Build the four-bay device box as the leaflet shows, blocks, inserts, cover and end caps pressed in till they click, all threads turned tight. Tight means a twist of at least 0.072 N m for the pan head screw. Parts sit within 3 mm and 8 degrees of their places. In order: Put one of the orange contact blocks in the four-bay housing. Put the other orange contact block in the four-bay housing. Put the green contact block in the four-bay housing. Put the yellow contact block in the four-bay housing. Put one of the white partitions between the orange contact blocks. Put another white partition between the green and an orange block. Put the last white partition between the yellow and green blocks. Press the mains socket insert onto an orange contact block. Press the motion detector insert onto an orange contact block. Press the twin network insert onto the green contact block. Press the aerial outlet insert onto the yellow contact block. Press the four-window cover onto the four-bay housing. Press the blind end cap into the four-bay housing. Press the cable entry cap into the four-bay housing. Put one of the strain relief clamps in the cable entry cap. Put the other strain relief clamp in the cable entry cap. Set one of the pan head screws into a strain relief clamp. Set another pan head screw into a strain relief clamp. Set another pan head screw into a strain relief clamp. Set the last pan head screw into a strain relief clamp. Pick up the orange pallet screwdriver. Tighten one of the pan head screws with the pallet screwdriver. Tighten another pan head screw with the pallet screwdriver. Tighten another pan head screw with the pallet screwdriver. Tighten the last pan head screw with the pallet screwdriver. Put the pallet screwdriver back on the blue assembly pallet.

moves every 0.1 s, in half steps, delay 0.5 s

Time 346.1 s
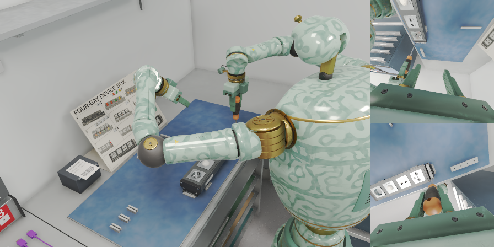C535 R536679524500600500556500583032e601628554 L482664515549574545433500574055e463646423

R501498499500386500500e499488496
R500498497500384500500
R501500499500386500500
R501498499500386500500
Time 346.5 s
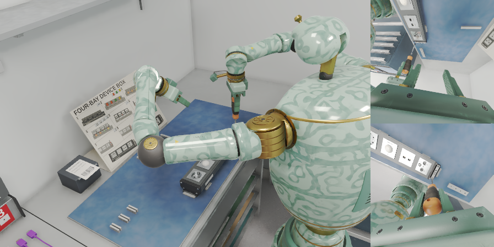C535 R535679524500600500476500597032e601623553 L482663515549574545433500574055e463646423

R501498499500384500500
R504498499501384501500
R501498499500384500500
R501500499501392499500
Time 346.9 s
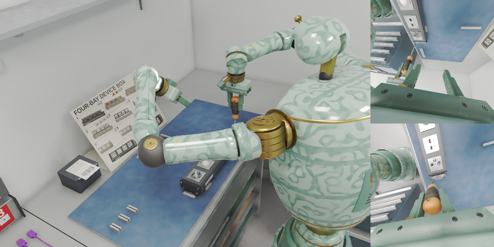C535 R535679524500600500411500546032e601620552 L482664515549574545433500574055e463647423

R500506497501432499500
R501510499500480500500
R500508500500542500500e501518507
R501504501499590501500
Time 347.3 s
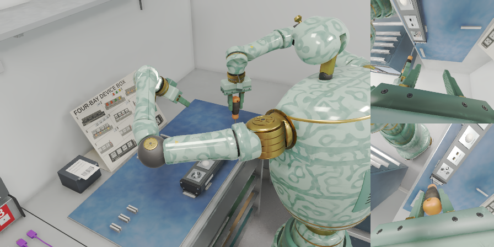C535 R536679524500600500406500466032e602617552 L482663515549574545433500574055e463647423

R500504500499612501500
R500502500499616501500
R499502499500616500500
R499502499500618500500
